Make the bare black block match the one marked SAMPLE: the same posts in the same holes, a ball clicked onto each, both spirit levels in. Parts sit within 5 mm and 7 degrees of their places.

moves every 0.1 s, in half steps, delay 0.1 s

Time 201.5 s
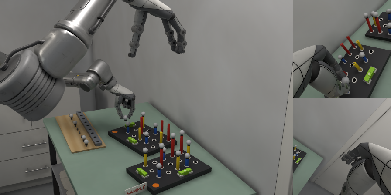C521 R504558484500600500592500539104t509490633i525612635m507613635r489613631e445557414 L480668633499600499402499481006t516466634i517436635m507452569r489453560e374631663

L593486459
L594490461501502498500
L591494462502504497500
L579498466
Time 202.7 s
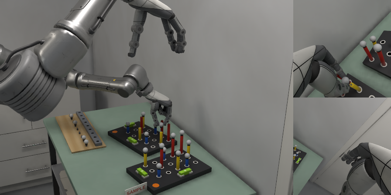C521 R504558484500600500592500539104t509490633i525612635m507613635r489613631e445557414 L515669618499600499401499484006t516466634i517436635m507452569r489453560e405625639

L497504501
L496512502t502488496i502511497m500499499
L496516502
L496516502
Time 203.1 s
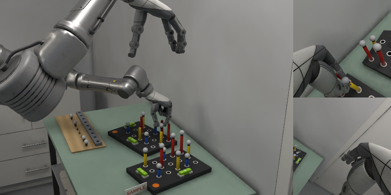C521 R504558483500600500592500539104t509490633i525612635m507613635r489613631e444557413 L515670617500600499401500484006t516466634i517436635m507452569r489453560e405625639

L497514501
L497510501
L497506501
L497506501
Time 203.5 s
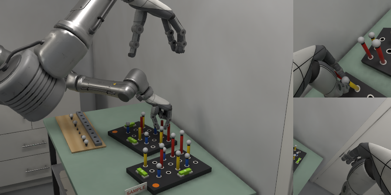C521 R504558484500600500592500539104t509490633i525612635m507613635r489613631e444557414 L515674618500600499401499484006t516465634i517435636m507451568r489453560e404627638

L497506501
hold
L495504501
L496504502
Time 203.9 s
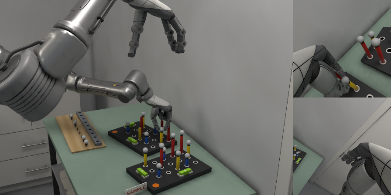C521 R504558483500600500592500539104t509490633i525612635m507613635r489613631e445557414 L516675618500600499401500484006t516465634i517435636m507451568r489453560e404627637

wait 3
Lt501495499i501506498
L497502501t500499500i500501500
L497500501t500501500i500499500
hold
L495498501t500501500i500499500
